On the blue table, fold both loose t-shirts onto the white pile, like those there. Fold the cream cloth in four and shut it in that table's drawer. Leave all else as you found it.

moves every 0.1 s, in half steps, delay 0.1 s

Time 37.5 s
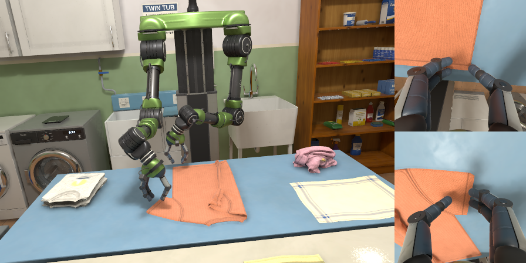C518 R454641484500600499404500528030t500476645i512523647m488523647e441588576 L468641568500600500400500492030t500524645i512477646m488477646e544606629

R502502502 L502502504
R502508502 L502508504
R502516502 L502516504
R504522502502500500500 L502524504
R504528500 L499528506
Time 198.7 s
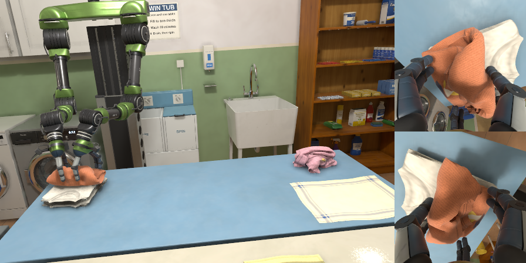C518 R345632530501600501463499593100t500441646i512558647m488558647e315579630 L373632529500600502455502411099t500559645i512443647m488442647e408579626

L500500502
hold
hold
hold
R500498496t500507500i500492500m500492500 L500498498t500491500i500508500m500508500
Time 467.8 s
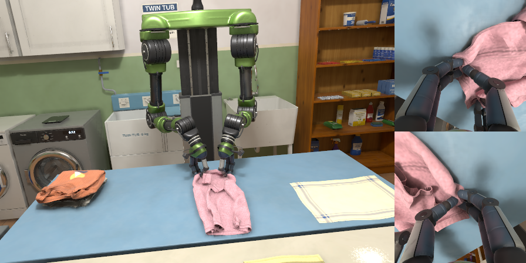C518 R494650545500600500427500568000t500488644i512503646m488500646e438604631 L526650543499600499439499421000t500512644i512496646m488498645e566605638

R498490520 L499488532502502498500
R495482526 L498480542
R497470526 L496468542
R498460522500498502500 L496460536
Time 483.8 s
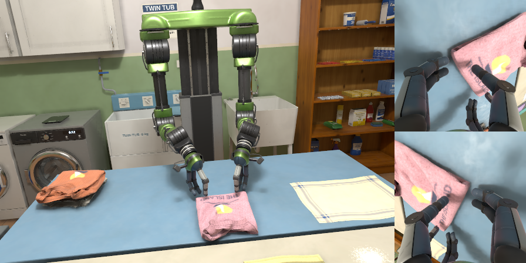C518 R496643491519594472446534577043t500469646i512530646m488529647e452606602 L533643495485594469460465415042t500530646i512471647m488471647e558606613

R500512498 L500514498
R500514498 L500514498
R500514498 L498512498
R500514498 L498514498
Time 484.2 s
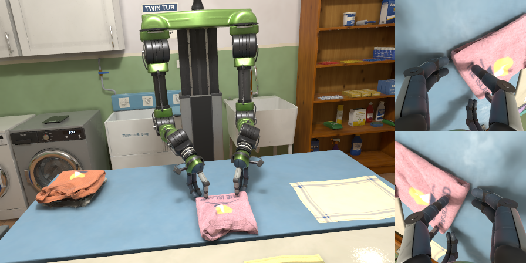C518 R496645490519594472446534577043t500469646i512530646m488529647e452606602 L533645495485594469460466415042t500530646i512471647m488471647e558606612

R502512498 L498512500
R502510500 L500512500
R502508502
R500504502
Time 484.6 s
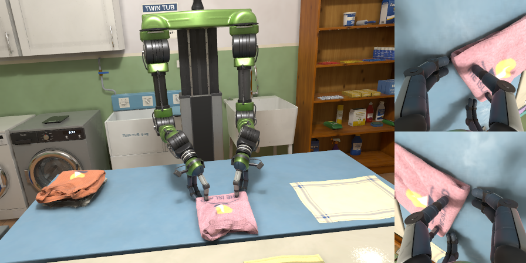C518 R496647490519594472446534577043t500469646i512530646m488529647e452606602 L533647494485594469460466415042t500530646i512471647m488471647e558606612

hold
hold
Rt500501500m500499500 L500500500t500499500i500502500m500501500
R502500498t500505500i500495500m500495500 L498500498t500494500i500506500m500505500
R502500496 L496502496
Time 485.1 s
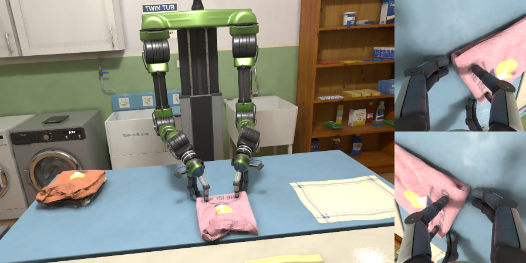C518 R496648490519594472446534577042t500470646i512529646m488529647e452606602 L533648494485594469460466415041t500530646i512472647m488471647e558606612

R505502494t500505500m500495500 L496502496t500494500i500506500m500505500
R505502494t500505500i500495500m500495500 L497502494t500494500i500506500m500505500
R507502495t500505500i500496500m500495500 L497502494t500494500i500506500m500505500
R507502495t500505500i500495500m500495500 L495502493t500494500i500506500m500505500
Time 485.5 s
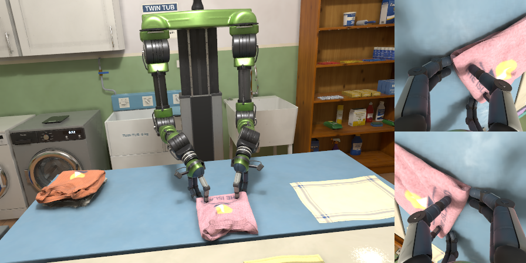C518 R497648488519594472446534577030t500476646i512524646m488523647e452606600 L533648493485594469460466415027t500522646i512479647m488477647e558606611

R507502495t500505500i500495500m500495500 L495502493t500494500i500506500m500505500
R505502494t500505500m500495500 L495502493t500494500i500506500m500505500
R505502494t500505500i500495500m500495500 L497502494t500494500i500506500m500505500
R505502492t500506500i500495500m500495500 L497502494t500494499i500506499m500505500
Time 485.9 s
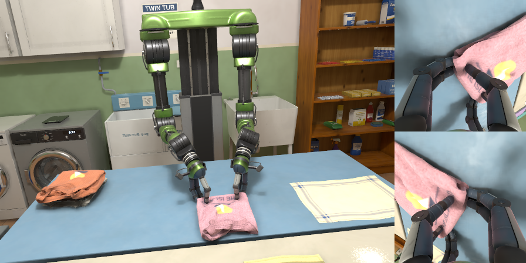C518 R498649487519594472446534577019t500482646i512519646m488517647e453606599 L532649492485594469460466415015t500516646i512485647m488483647e558606609

R505502492t500506500i500495500m500495500 L497502494t500494499i500507499m500505500
R505502494t500506500i500495500m500495500 L495502493t500494499i500507499m500505500
R504502496t500506500i500495500m500494500 L496502496t500494500m500506500
Rt500506500i500495500m500494500 Lt500499500i500507500m500506500
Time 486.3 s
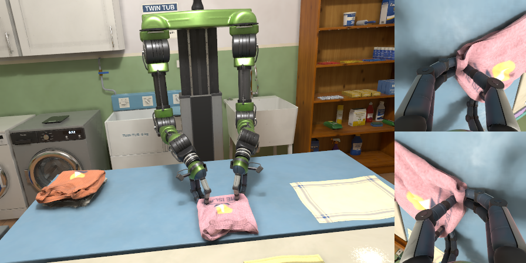C518 R498649486519594472446534577010t500487646i512514647m488513647e453605598 L531649490485594469460466415007t500512646i512489647m488487647e558606608

Rt500507499i500494499m500493499 Li500507499m500507499
Rt500502499i500494500m500492499 Li500508499m500508499
Ri500493499m500494498 Li500509498m500508499
Ri500493499m500497498 Lm500508499
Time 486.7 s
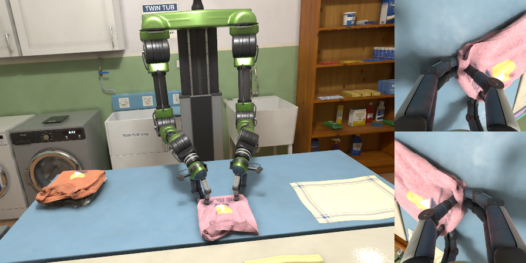C518 R499649486519594472446534577006t500488647i512512648m488510648e453605598 L531649490485594469460466415006t500514647i512492648m488491648e558606608

Ri500492499 Li500505498m500508498
Ri500492499 Lt500490496i500508496m500507496
Ri500492499 Lt500479491i500516492m500514493
Rt500509496i500493496m500495498 Lt500470484i500523487m500521488
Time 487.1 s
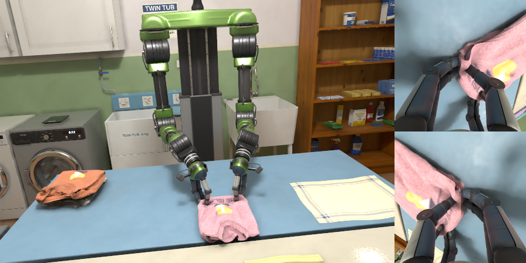C518 R499649486519594472446534577006t500486647i512508648m488510647e453605598 L531649490485594469460466415005t500515647i512494648m488493648e558606608

Rt500519491i500485492m500487494 Lt500469482i500525486m500523487
Rt500528484i500478487m500480490 Lt500470483
Rt500530483i500476487m500478489
hold
Ri500477488
R500496502 L500496502
R500490502 L500490502
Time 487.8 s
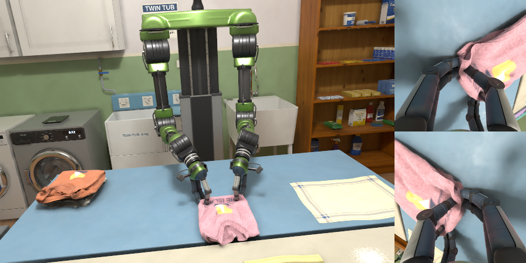C518 R499649486519594472446534577002t500488646i512507647m488508646e453605598 L531649490485594469460466415002t500513646i512494648m488494647e558606608

R500480502 L500480502
R500470502 L500470502
R500464502 L500464502m500522488
R500460502498500498500 L500460502
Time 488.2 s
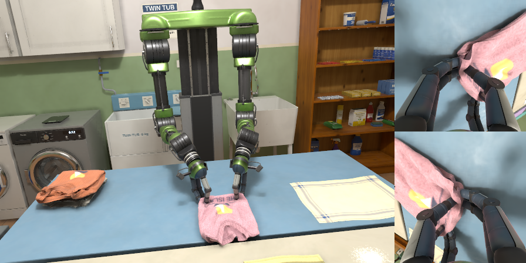C518 R499646486519594472446534577002t500488646i512507647m488508646e453605598 L531646490485594469460466415002t500513646i512494648m488494647e558606608

R500458500 L500460502
R500458500 L500458500
R500458498500500500500 L500458498
R500460496 L500458496
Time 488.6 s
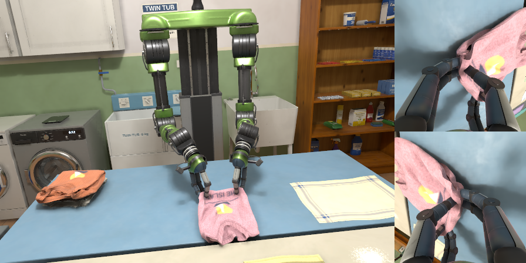C518 R499640486520594472446535577002t500488646i512507647m488508646e454605597 L531640490485594469460466415002t500513646i512494648m488494647e558606607

R501460494 L501460494
R499460494 L501460492
R499462494 L501464492
R499466494 L499468494
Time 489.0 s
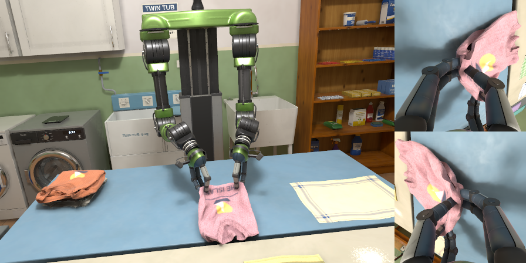C518 R499634485520594472446534577002t500488646i512507647m488508646e454605595 L531634489485594469460466415002t500513646i512494648m488494647e557605605

R500474496 L500474496
R500480496 L500480496
L500486498
hold
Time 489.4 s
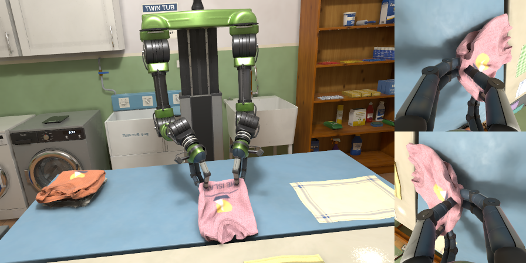C518 R499630483520594472446534577002t500488646i512507647m488508646e455605593 L531630488485594469460466415002t500513646i512494648m488494647e557605603

hold
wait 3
R500496502 L500496502
R500488500498500500500 L500488500498500500500
R500476498496500498500 L500478498496500500500
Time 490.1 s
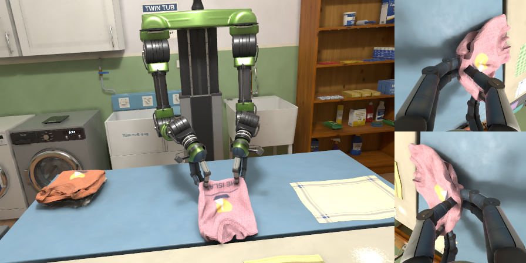C518 R499629483520594472446534577002t500488646i512507647m488508646e455605593 L531629488485594469460466415002t500513646i512494648m488494647e557605603

R500462496492500497500 L500462496492500501500
R500450496490500495500 L501450494490500501500
R498442496488498495500 L501442492488502503500
R498438496488498495500 L503438492488502503500
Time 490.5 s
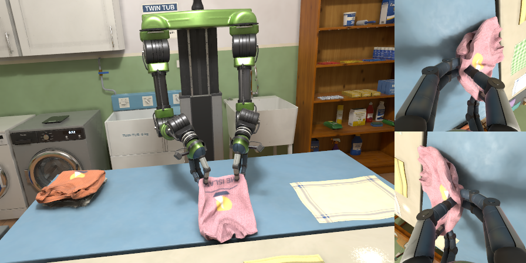C518 R499623482522592468447538576002t500488646i512507647m488508646e455604593 L531624486485593465460462416002t500513646i512494648m488494647e557605602

R498436496488498495500 L503436494488502503500
R500436498488498495500 L500434496488502503500
R500434500488498495500 L500436498488502503500
R500434502488500495500 L500434500488502503500
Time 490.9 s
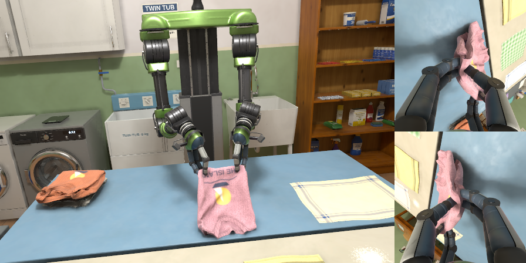C518 R499614481525590463447544573002t500488646i512507647m488508646e455604592 L532614485483590459460456420002t500513646i512494648m488494647e557604601

R500434502490500497500 L500436502490502503500
R500434504490498497500 L500436504490502501500
R500436504492498499500 L500434504492502501500
R499436506492496499500 L499434506492502499500
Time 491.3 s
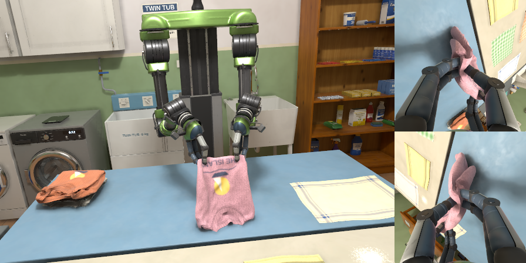C518 R499603481527587458448549570002t500488646i512507647m488508646e455604590 L532603485481587454460451423002t500513646i512494648m488494647e557604599

R499436508492498499500 L499434508492502499500
R499434510492498499500 L499436508492502499500
R499436512492498499500 L499436510492502499500
R499436512492496499500 L499436510492502499500
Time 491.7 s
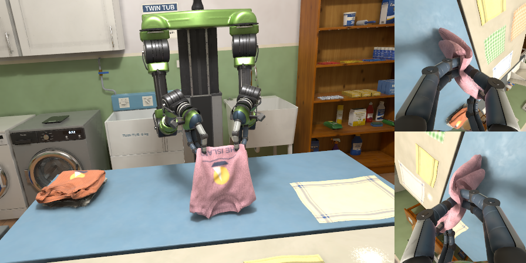C518 R499593482527585455447552567002t500488646i512507647m488507646e456603588 L532593485481585451459448425002t500513646i512494648m488494647e557603597

R499444512492496499500 L499444512492502499500
R499452510 L499452510494502499500
R499462510494498499500 L499464510494502499500
R499472508 L499472508
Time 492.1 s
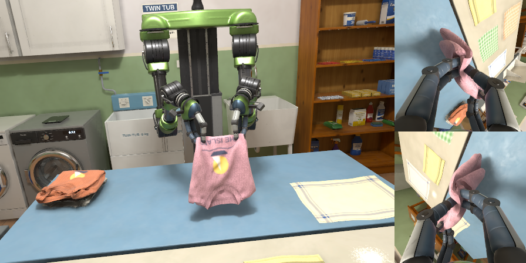C518 R499584483528583452446555564002t500488646i512507647m488507646e456603586 L531584487481583448458445428002t500513646i512494648m488495647e556603594

R499482506 L499482506
hold
hold
hold
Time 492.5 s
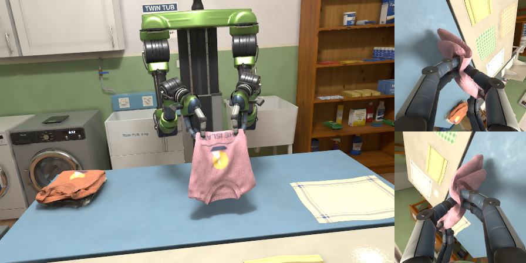C518 R499582484529582451446556563002t500488646i512507647m488507646e456602585 L531582487481583447457444429002t500513646i512494648m488495647e556603594

hold
hold
hold
hold
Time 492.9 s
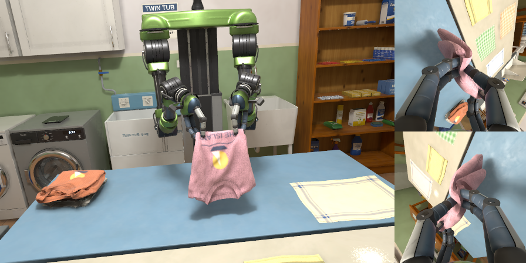C518 R498582484529582451446556563002t500488646i512507647m488507646e456602585 L531582487481583447457444429002t500513646i512494648m488495647e556603594

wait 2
R500488502e500488500 L500488502e500490500
R500472502e500472500 L500472502e500472500
R500454502e500456498 L500454502e500456498
R500444504e500446498 L500444504e500448498
